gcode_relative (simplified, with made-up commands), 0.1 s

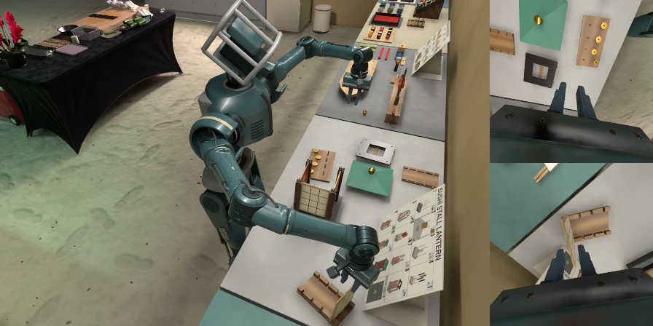R 554 -393 194, -1 1 -100, -90 43 1, 26. L 397 387 326, -1 0 -100, -100 1 1, 21. Base. Camera 502 -935 1086, -33 67 -66, 91 41 -4

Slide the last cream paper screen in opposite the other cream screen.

G4 P0
